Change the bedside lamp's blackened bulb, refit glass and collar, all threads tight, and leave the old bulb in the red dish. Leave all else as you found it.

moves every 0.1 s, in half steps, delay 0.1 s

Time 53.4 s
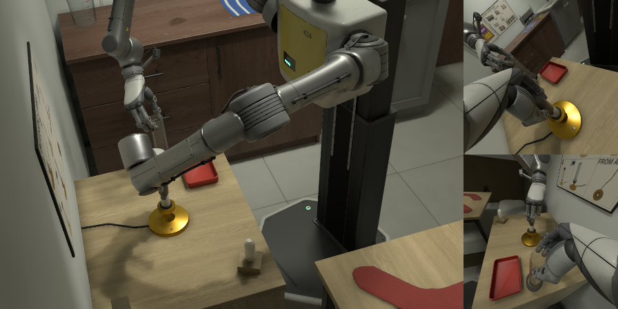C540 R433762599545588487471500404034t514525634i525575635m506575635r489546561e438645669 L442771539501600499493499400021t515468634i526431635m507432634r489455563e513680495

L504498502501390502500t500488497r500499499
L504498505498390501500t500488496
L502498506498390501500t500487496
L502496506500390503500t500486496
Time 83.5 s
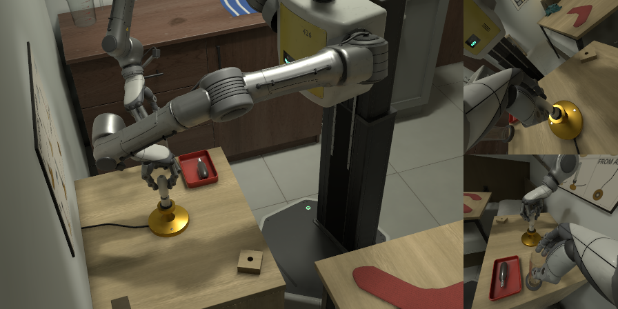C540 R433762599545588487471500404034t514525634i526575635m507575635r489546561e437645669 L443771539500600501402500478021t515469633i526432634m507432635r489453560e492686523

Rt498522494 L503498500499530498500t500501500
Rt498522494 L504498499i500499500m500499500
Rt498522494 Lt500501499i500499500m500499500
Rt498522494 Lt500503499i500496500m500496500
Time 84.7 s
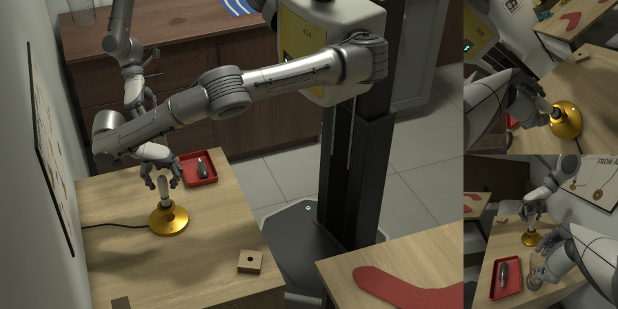C540 R433762599545588486471500404034t514525634i526575635m507575635r489546561e437645669 L443771540500600500405500469038t514477634i526422635m507422635r489456570e493686521

Rt498522494 L504498499501390502500r500500501
Rt498522494 L504498499503388500500e564484414
Rt498522494 L504496499503388500500
Rt498522494 L504496499501388502500
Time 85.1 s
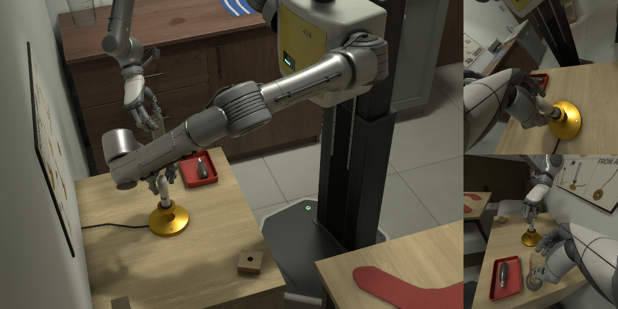C540 R433762599545588487471500404034t514525634i526575635m507575635r489546561e437645670 L443771540500600499457499410038t514477634i526422635m507422635r489456571e504685504

Rt498522494 L504496499500388503500
Rt498522494 L504496499503388503500
Rt498522494 L503498500503388503500
Rt498522494 L503496500500388503500
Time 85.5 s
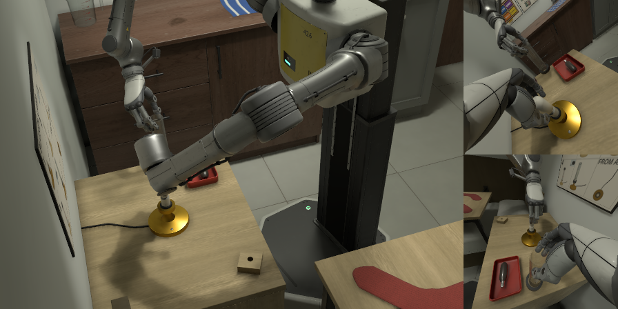C540 R433762599545588487471500404034t514525634i526575635m507575635r489546561e437645670 L443771539501600499538499408038t514477634i526422635m507422635r489456572e519676490

Rt498522494 L503496503498390501500
Rt498522494 L502496506501390502500
Rt498522494 L501498502500388503500t500498500i500502500m500501500e455432574
Rt498522494 L502498499497388503500t500497500e454462567
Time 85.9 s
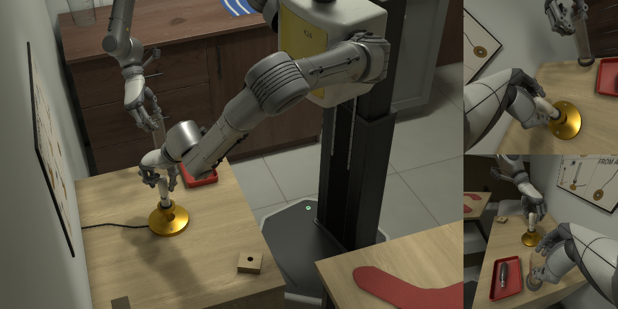C540 R434762599545588487471500404034t514525634i526575635m507575635r489546561e437645669 L442771540501600501594500466038t514477634i526422635m507422635r489456572e519660496

Rt498522494 L505498496496388501500t501492498i500504499m500504499r500500498e459502542
Rt498522494 L507500496496390498500t500498500i500502500m500502500r500501500e463540521
Rt498522494 L507502496497394497500t500501500i500504500m500505500r500501500e456548526
Rt498522494 L510502500496424498500r500500501e461530532
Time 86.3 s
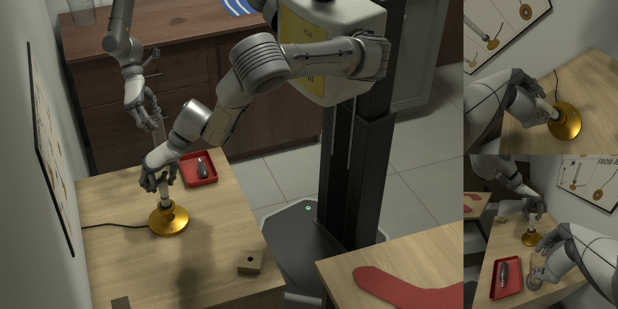C540 R433762599545588487471500404034t514525634i526575635m507575635r489546561e437645669 L442770539499600501588500547031t515473634i526426635m507425635r489457570e511659504

Rt498522494 L507500502496462498500i500505500m500505500
Rt498522494 L504498502497494500500t500499500i500501500m500501500
Rt498522494 L503496500497520500500t501490498i499503499m500503499r500500498
Rt498522494 L503498497500558500500t500499500i500501500m500501500r500499500e529502463
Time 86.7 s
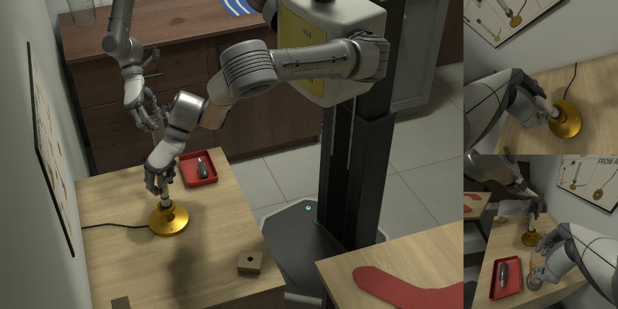C540 R433762599545588487471500404034t514525634i526575635m507575635r489546561e437645669 L443771539500600500567500575029t514474634i526430635m507429635r489457571e506662508

Rt498522494 L502500499500592500500t500498500i500502500m500502500r500500501
Rt498522494 L504500499501608502500t500496500m500502500r500500501e568528416
Rt498522494 L506498498501610502500t501483496i499507498m500508497r500500497
Rt498522494 L503498497501612502500t502474491i498512496m500512495
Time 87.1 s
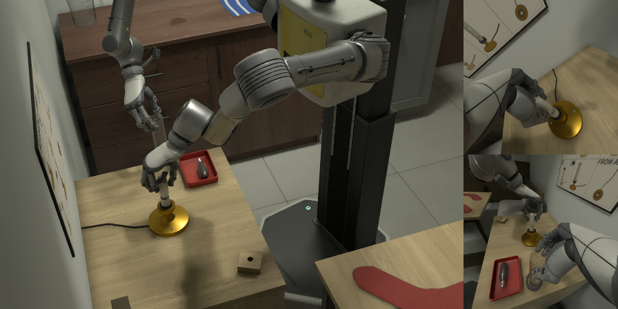C540 R433762599545588487471500404034t514525634i526575635m507575635r489546561e437645669 L442771540501600499594500535025t515472634i526431635m507430635r489456572e516664497

Rt498522494 L502498499503612500500t502477492i498511496r500500497
Rt498522494 L502496499503612500500t502478493m499511496r500500497
Rt498522494 L502496499503612500500t501481494i499510497m499510496r500500497e476508518
Rt498522494m500490497 L502496499503610500500t501482495i499509498m499509497r500500497
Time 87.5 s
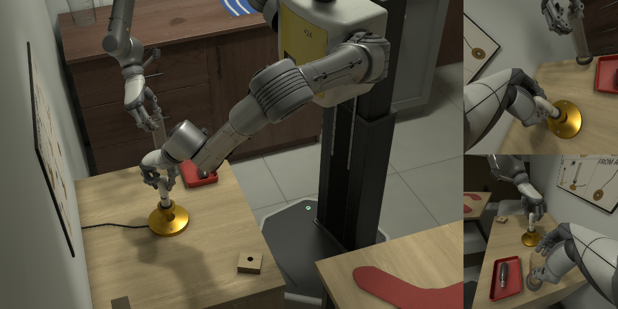C540 R434762599545588487471500404034t514525634i526575635m507575635r489546561e437645669 L443771539500600499584499445020t516468634i525432635m507432635r489456568e521664492

Rt498522494 L502496499503612500500t501483495i499507498m500507497r500499497e452542530
Rt498522494 L501496502503612500500t501486496m500507498r500499497e448570528
Rt498522494i498489497 L503498500500610500500t500488497i499506498m500506498r500499497e443582534
Rt498522494 L502498499499610498500t500489497i499505499m500505498r500499497
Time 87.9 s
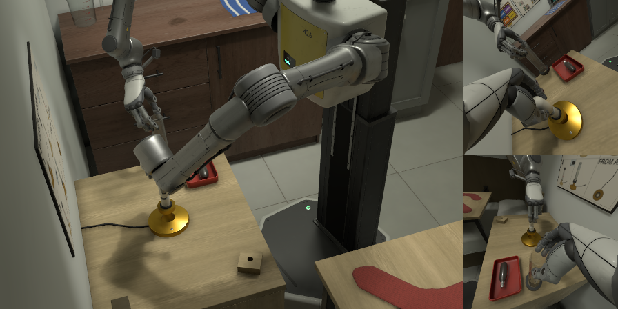C540 R433762599545588487471500404034t514525634i526575635m507575635r489546561e437645669 L443771540499600501515501401020t515469634i525433635m506432635r489455564e513672496

Rt499522494 L502498499499610498500t500490498m500505498
Rt499522494 L501498502499612498500t500491498r500499498e434556583
Rt499522494 L503498500499612498500t500491498
Rt499522494 L503498500499612498500t500491498i499505498m500505498
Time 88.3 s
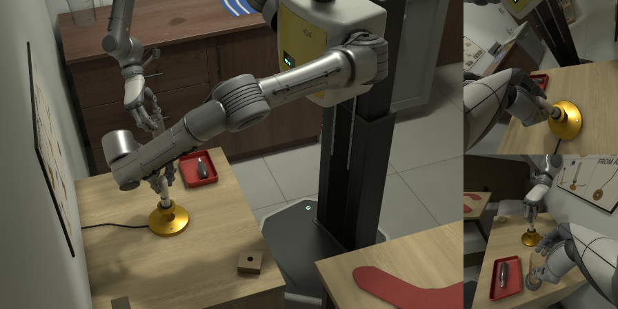C540 R433762599545588487471500404034t514525634i526575635m507575635r489546561e437645669 L443771539499600501438500422021t515469634i525432635m507431635r489454561e500684509

Rt499522494 L503498500497610500500t500492498
Rt499522494 L503498500497610500500t499492498i500504499
Rt499522494 L503498500499608498500t500494498i500503499m500504498
Rt499522494 L503498500499592498500t500497500i500501500m500501500
